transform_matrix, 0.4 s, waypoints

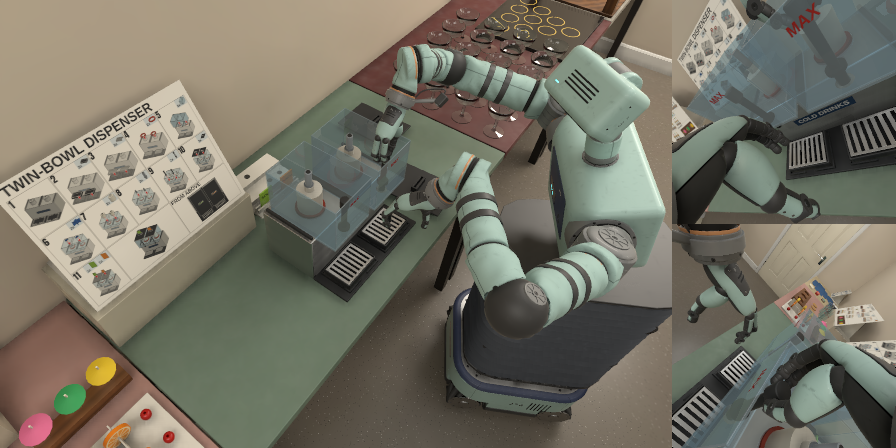R 545 21 1066, 0 2 -100, 49 87 2, 15, tips 13 25 104, 20 52 105, 5 52 106. L 481 140 983, 0 0 -100, -100 -3 0, 65, tips 13 0 105, 20 -78 106, 6 -78 105. Base. Camera 544 815 1807, 9 -62 -78, -99 -15 1
right matrix: -0.872 0.489 0.003 0.545 0.489 0.872 0.016 0.021 0.005 0.015 -1.000 1.066; gripper: 0.015; thumb: 0.013 0.025 0.104; index: 0.020 0.052 0.105; middle: 0.005 0.052 0.106
left matrix: 0.035 -0.999 0.001 0.481 -0.999 -0.035 -0.001 0.140 0.001 -0.001 -1.000 0.983; gripper: 0.065; thumb: 0.013 0.000 0.105; index: 0.020 -0.078 0.106; middle: 0.006 -0.078 0.105
base: 0.000 0.000 0.000

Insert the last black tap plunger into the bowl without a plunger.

right matrix: -0.872 0.489 0.003 0.545 0.489 0.872 0.016 0.020 0.005 0.015 -1.000 1.057; gripper: 0.000; thumb: 0.013 0.037 0.100; index: 0.020 0.046 0.103; middle: 0.006 0.046 0.103
left matrix: 0.035 -0.999 0.000 0.481 -0.999 -0.035 0.000 0.140 0.000 0.000 -1.000 0.983
